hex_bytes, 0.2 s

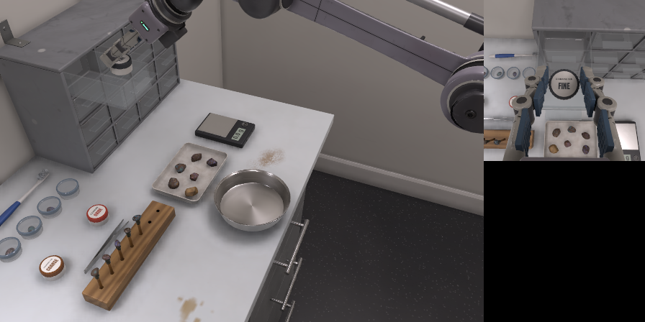R -215 371 691, -70 66 29, 38 0 92, 39. Camera 662, 0 68 74, 100 0 0

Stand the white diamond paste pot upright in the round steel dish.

8288027DB80382E806A7E
